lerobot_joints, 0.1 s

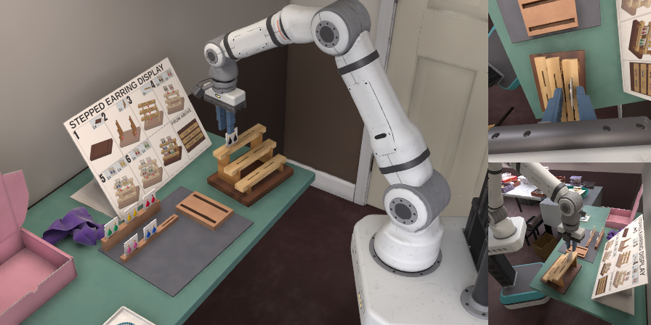R joints 39 30 92 0 60 -89, 494 -348 194, -3 2 -100, 77 -64 -4, 21. Torso joints 482. Base. Camera 387 1021 1111, 4 -80 -60, -100 -4 -1
{"j1.pos": 38.7, "j2.pos": 29.6, "j3.pos": 92.4, "j4.pos": 0.0, "j5.pos": 60.1, "j6.pos": -88.8, "grip.pos": 19, "t1.pos": 481.7, "forward.pos": 0.0, "left.pos": 0.0, "turn_left.pos": 0.0}

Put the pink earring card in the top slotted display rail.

{"j1.pos": 35.1, "j2.pos": 29.0, "j3.pos": 92.0, "j4.pos": 0.3, "j5.pos": 60.9, "j6.pos": -85.7, "grip.pos": 19, "t1.pos": 481.6, "forward.pos": -0.2, "left.pos": 0.0, "turn_left.pos": 0.0}
